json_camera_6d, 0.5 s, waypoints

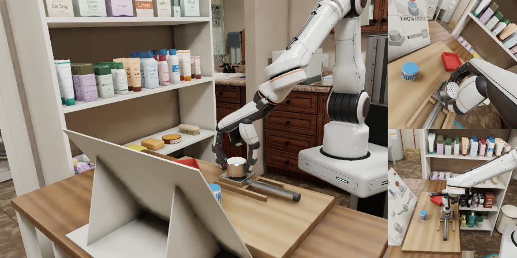R 123 102 907, 7 96 28, -82 -10 56, 51, tips 21 29 176, 33 101 178, 8 101 178, -14 60 80, -31 59 73. Base. Camera 446, -6 -96 -28
{"arm": {"position": [0.123, 0.102, 0.907], "rotation": [-0.561, 0.269, -0.783, -0.825, -0.098, 0.557], "gripper": 0.051, "thumb": [0.021, 0.029, 0.176], "index": [0.033, 0.101, 0.178], "middle": [0.008, 0.101, 0.178], "ring": [-0.014, 0.060, 0.080], "little": [-0.031, 0.059, 0.073]}, "base": [0.000, 0.000, 0.000]}

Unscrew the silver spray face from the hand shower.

{"arm": {"position": [0.123, 0.102, 0.905], "rotation": [0.113, 0.262, -0.958, -0.991, 0.096, -0.091], "gripper": 0.036, "thumb": [0.024, 0.056, 0.170], "index": [0.032, 0.087, 0.175], "middle": [0.008, 0.088, 0.174], "ring": [-0.014, 0.061, 0.080], "little": [-0.030, 0.059, 0.073]}, "base": [0.000, 0.001, -0.001]}
